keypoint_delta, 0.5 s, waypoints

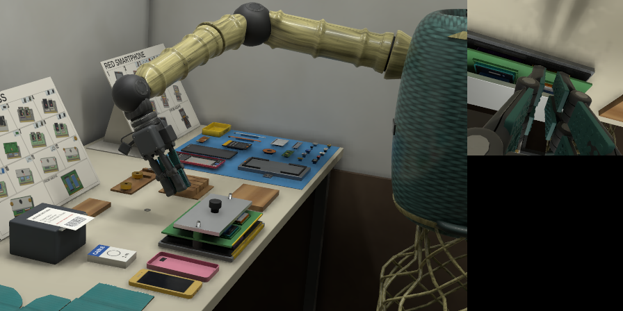R -91 599 1676, 49 85 -18, 34 0 94, 12. Base. Camera 1494, 2 30 95, 100 -7 0

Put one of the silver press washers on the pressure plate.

R484510680428530508439530538 B500500500
